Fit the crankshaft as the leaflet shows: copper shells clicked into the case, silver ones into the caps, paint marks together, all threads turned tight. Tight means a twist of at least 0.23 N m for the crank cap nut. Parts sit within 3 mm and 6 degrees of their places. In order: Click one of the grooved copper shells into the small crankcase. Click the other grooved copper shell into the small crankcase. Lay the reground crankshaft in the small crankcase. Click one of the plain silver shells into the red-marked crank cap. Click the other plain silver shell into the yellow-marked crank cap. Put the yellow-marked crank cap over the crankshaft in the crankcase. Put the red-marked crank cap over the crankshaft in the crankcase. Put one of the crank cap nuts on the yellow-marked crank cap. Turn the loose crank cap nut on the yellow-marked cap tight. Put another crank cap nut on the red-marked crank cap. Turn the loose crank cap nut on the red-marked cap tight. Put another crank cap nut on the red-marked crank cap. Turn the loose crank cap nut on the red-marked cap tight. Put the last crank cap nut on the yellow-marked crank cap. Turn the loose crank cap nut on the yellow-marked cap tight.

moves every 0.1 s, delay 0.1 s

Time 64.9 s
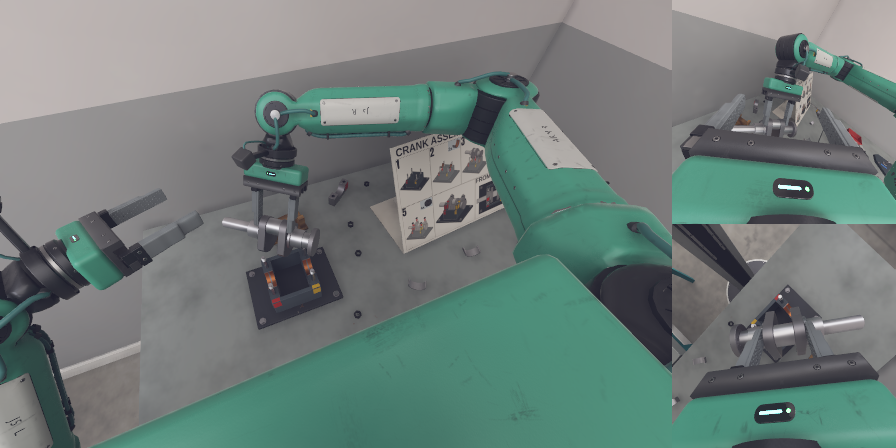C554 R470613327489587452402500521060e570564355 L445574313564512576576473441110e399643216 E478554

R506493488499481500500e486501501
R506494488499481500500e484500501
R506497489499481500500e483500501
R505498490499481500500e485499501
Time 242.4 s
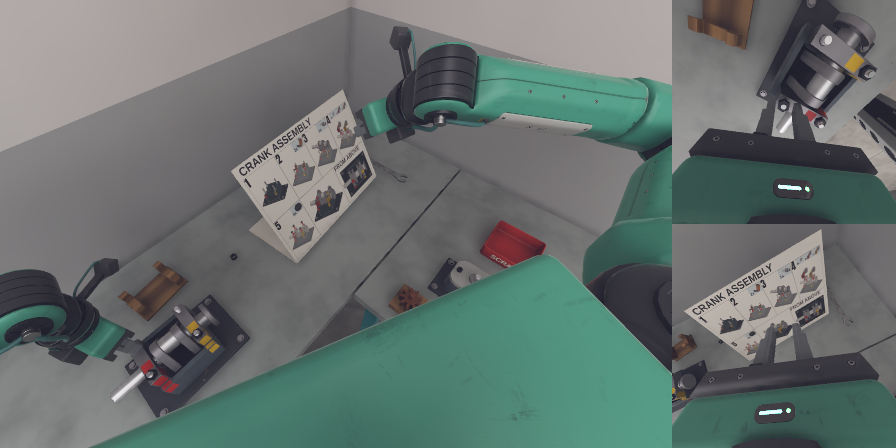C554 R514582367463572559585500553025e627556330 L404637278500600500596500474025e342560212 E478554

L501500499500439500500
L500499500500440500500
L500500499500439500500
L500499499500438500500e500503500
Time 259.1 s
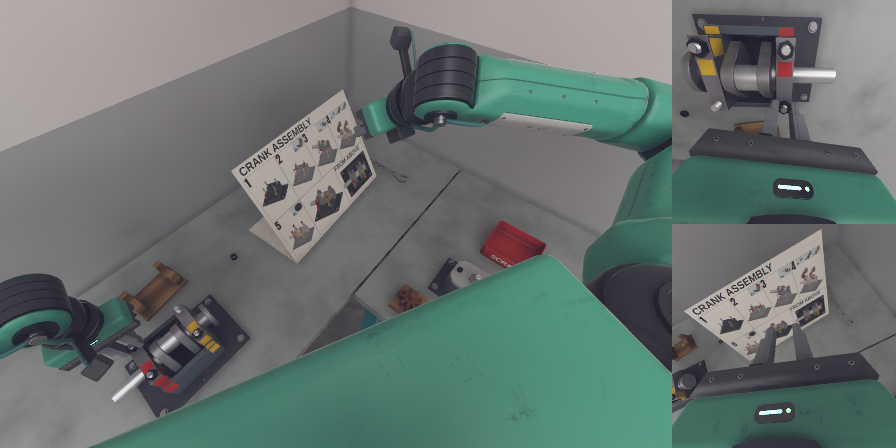C554 R514582367463572559585500553025e627556330 L404640278500600501417500444016e342554215 E478554

L502499498499561500500
L501499498499560500500
L501499498499548501500e500494505
L501499498500525501500
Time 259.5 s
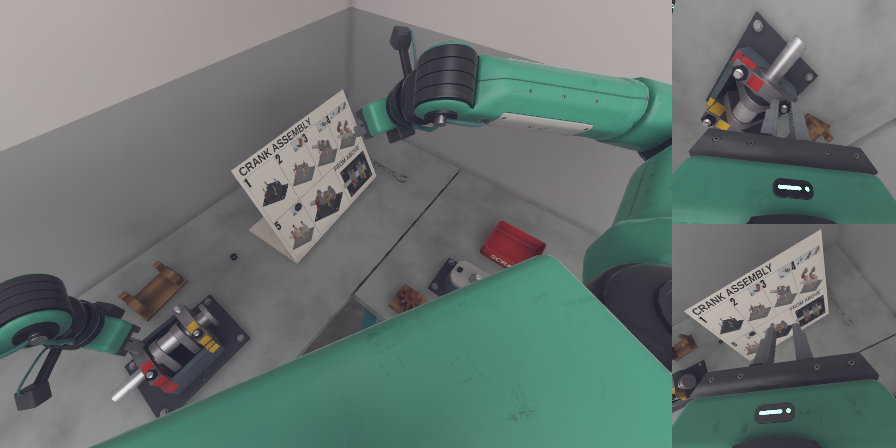C554 R514582367463572559585500553025e627555330 L404640278500600501404500526016e342553216 E478554

hold
hold
L500499498500499500510
L500499498500499500509
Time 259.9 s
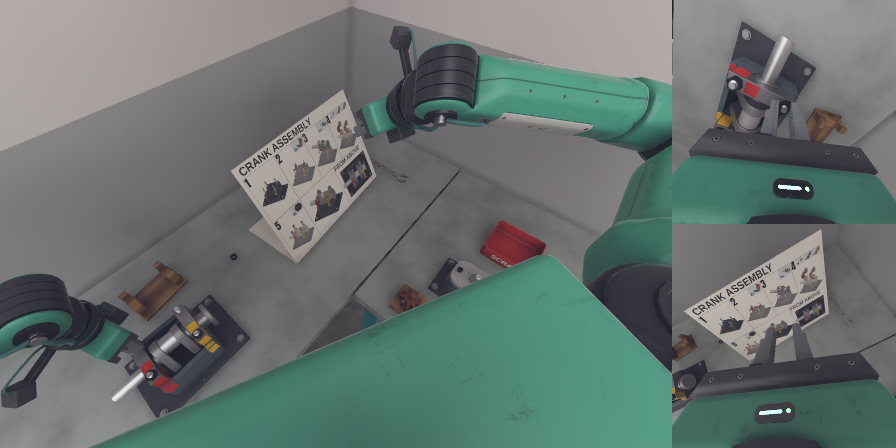C554 R514582367463572559585500553025e627555330 L404640278500600500408500539020e342551216 E478554

L500499499500498500500
L501499500500494501500
L501496500500476500500
L500492500500457500500
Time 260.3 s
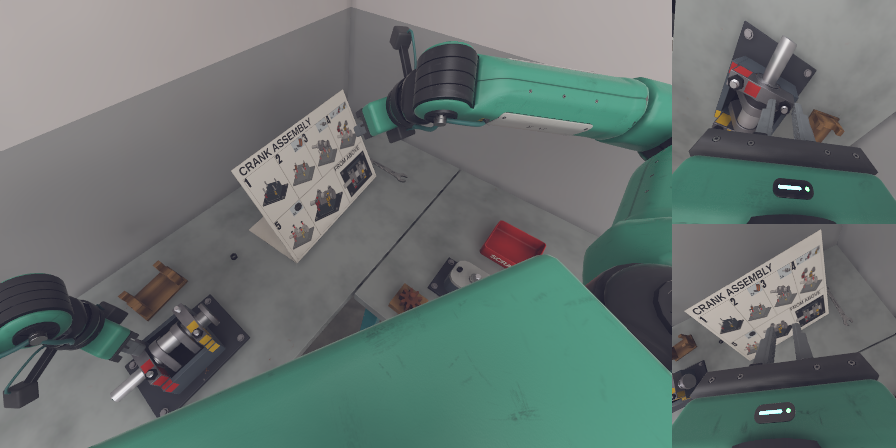C554 R514582367463572559585500553025e627556330 L404640278500600500405500532025e342552217 E478554

L500493499500446500500e500501498
L501497498500443500500e500501501
L501499498500442500500
L500500499500441500500
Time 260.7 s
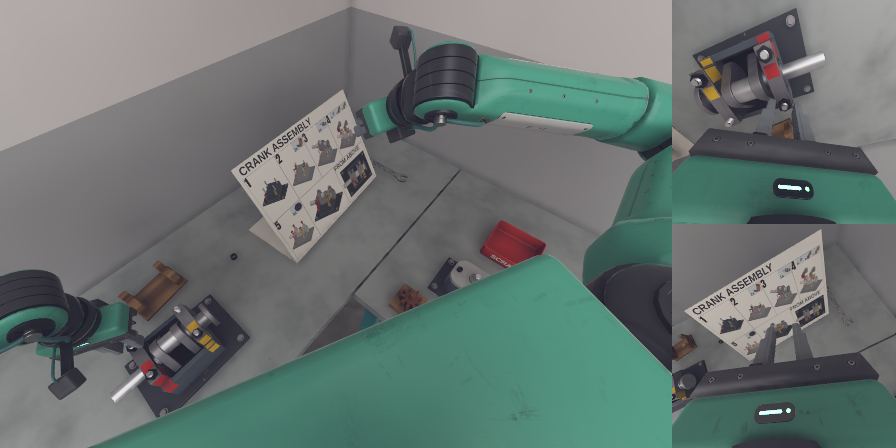C554 R514582367463572559585500553025e627556330 L404638278500600500410500457025e342552216 E478554

L500500499501442500500
L500500499501442500500e500502500
L501499499501441500500
L501499500500441500500
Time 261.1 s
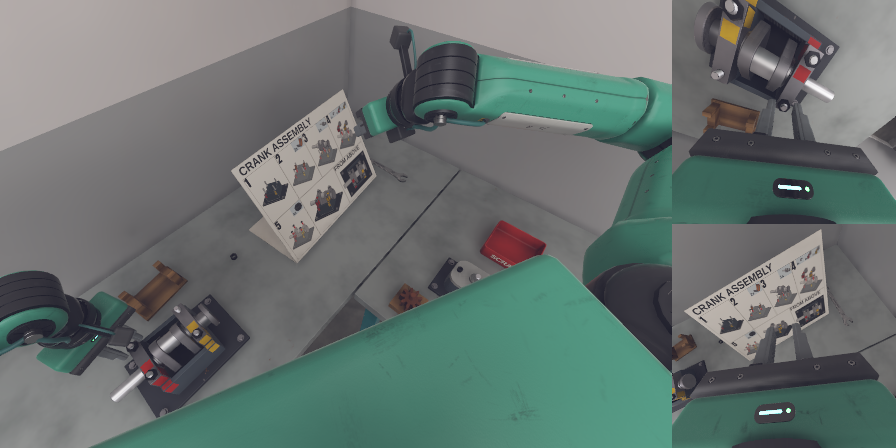C554 R514582367463572559585500553025e627555330 L404638278500600500471500404025e342554214 E478554

L501499499500441500500
L500499499500442500500e500503500
L500499499501442500500
L501499499501441500500
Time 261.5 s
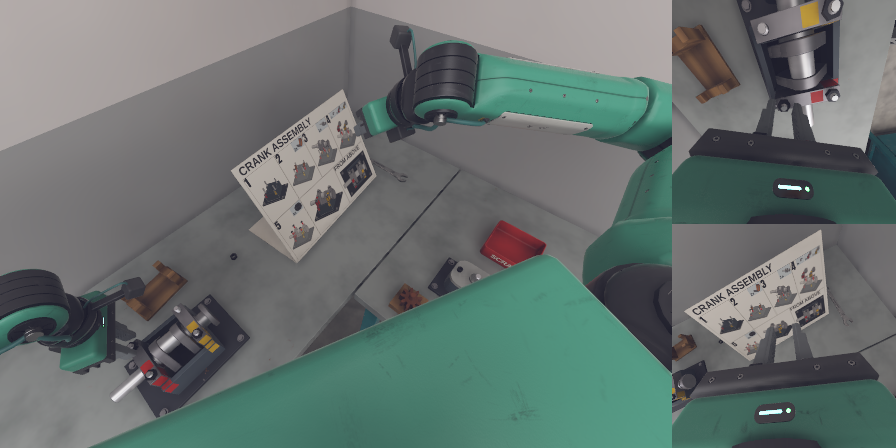C554 R514582367463572559585500553025e627555330 L404638278500600500552500414025e342556214 E478554

L501500498501441500500e500503499
L501500499500441500500
L500499499500441500500
L500500499501442500500
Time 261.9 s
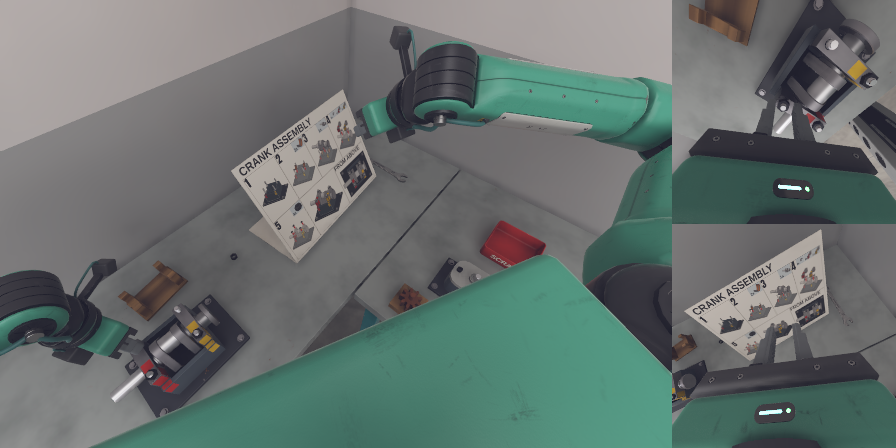C554 R514582367463572559585500553025e627555330 L404638278500600500598500481025e342558213 E478554

L500504499501442500500e500503500
L501507499500445500500
L501505499500464500500
L501501499500486500500
